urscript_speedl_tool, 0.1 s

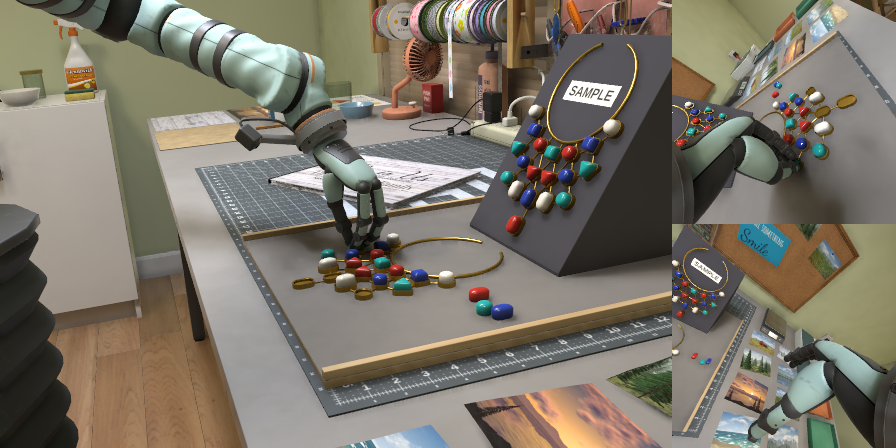R 23 -39 451, 0 100 0, 100 0 -10, 81, tips 13 -10 103, 18 89 104, 3 90 105. L 4 256 752, 0 100 0, -76 0 65, 1, tips 13 -31 104, 18 -44 104, 3 -46 106. Camera 286, -2 30 95, 100 7 0

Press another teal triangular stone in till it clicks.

speedl(in_tool([-0.001, 0.000, 0.000, 0.00, 0.00, 0.00]), a=5) # right
rq_move(0) # right
set_thumb([0.000, 0.000, 0.000]) # right
set_index([0.000, 0.000, 0.000]) # right
set_middle([0.000, 0.000, 0.000]) # right
speedl(in_tool([0.001, -0.002, -0.010, 0.00, 0.00, 0.00]), a=5) # left
rq_move(213) # left
set_thumb([0.000, 0.031, 0.010]) # left
set_index([-0.001, -0.033, 0.001]) # left
set_middle([0.000, -0.031, -0.001]) # left
